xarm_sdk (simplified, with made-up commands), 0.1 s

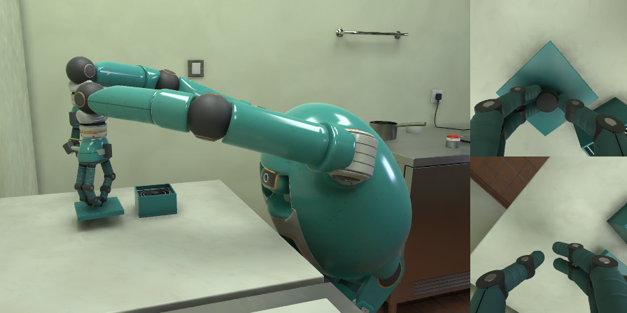R 614 -194 116, -1 2 -100, -68 73 2, 10, tips 0 -14 145, 12 13 146, -12 13 146. L 604 -29 59, 0 -1 -100, -68 -74 1, 18, tips 0 18 145, 12 -17 146, -12 -17 146. Base. Camera 661 956 375, -37 -90 -22, -93 38 1
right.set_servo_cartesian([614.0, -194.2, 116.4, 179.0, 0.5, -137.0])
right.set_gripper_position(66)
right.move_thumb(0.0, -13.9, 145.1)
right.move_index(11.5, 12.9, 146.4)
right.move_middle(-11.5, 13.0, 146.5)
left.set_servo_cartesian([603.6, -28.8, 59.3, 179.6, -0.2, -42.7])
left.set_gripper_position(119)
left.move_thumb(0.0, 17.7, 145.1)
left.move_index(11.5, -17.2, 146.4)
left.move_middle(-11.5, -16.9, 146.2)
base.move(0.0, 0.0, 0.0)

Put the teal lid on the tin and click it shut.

right.set_servo_cartesian([613.7, -194.3, 116.5, 179.0, 0.5, -137.0])
right.move_thumb(0.0, -13.5, 145.1)
right.move_index(11.5, 12.2, 146.3)
right.move_middle(-11.5, 12.8, 146.4)
left.set_servo_cartesian([594.0, -30.0, 90.7, 179.6, -0.1, -43.5])
left.set_gripper_position(21)
left.move_thumb(0.0, -2.3, 136.0)
left.move_index(11.5, -1.2, 140.1)
left.move_middle(-11.5, -3.0, 140.8)
base.move(-0.2, 0.1, 0.0)
